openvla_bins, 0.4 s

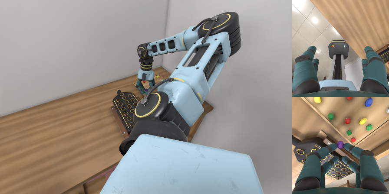R -2 -37 701, -3 79 61, 97 18 -18, 14, tips 19 -15 131, 19 16 131, -19 11 130, -19 -11 130. L -377 128 179, 0 71 70, 22 -68 70, 112, tips 19 66 131, 19 -66 131, -19 -66 131, -19 66 131. Base. Head -77 44. Camera 564, 0 -71 -70

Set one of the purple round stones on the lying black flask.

119 178 80 128 106 107 1 128 129 128 128 128 128 128 127 128 128 129 128 128 128 128 128 128 128 255 128 128 128 128 128 128 128 128 128 128 128 128 128 128 128 128 128
